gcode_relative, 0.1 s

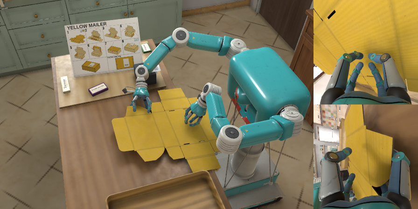R 654 -110 58, 29 84 -45, -61 -20 -76, 86, tips 0 -49 123, 49 0 123, 0 50 123, -49 0 123. L 431 13 43, 49 0 -87, -82 -35 -46, 20, tips 0 16 124, 17 0 123, 0 -17 124, -18 0 123. Base. Camera 869 999 1329, -18 -65 -73, -96 28 -2

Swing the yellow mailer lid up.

T1 G91 G1 X0.0 Y0.0 Z0.0 A0.0 B0.0 C0.0 S85.3
T2 G91 G1 X2.2 Y-1.9 Z0.6 A-2.1 B-3.2 C2.8 S8.6
T2 M100 (thumb) 0.0 -3.9 -2.0
T2 M100 (index) -5.9 0.0 -2.8
T2 M100 (middle) 0.0 5.5 -3.0
T2 M100 (ring) 5.3 0.0 -3.0
